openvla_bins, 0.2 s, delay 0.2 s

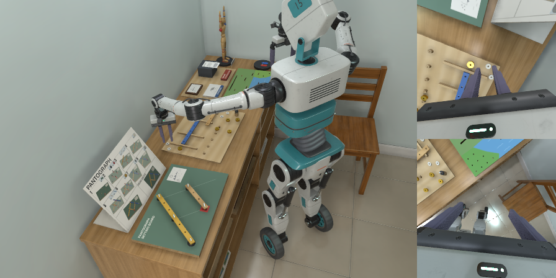R 423 -440 1989, 8 75 66, 88 -36 31, 128. L -225 2 1919, 9 75 66, -98 17 -6, 32. Base. Camera 1344, -8 -75 -66

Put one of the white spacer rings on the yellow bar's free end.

128 128 128 128 128 128 255 129 130 131 128 128 128 64 128 128 128
